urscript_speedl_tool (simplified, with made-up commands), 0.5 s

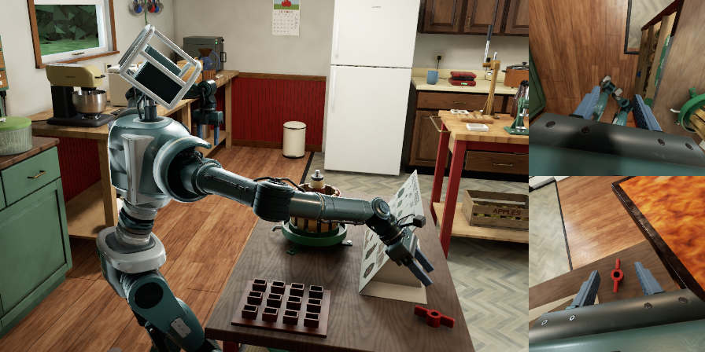R 431 647 1082, 66 71 -26, -37 1 -93, 62. L -211 518 1838, 0 100 0, 93 0 -36, 58. Base. Camera 799, 1 34 94, 100 -2 0

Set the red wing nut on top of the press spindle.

right: speedl(in_tool([-0.108, 0.002, 0.106, 0.00, 0.00, 0.00]), a=5)
right: rq_move(112)
left: speedl(in_tool([0.000, 0.000, 0.000, 0.00, 0.00, 0.00]), a=5)
left: rq_move(121)
set_base([0.000, 0.000, 0.000])
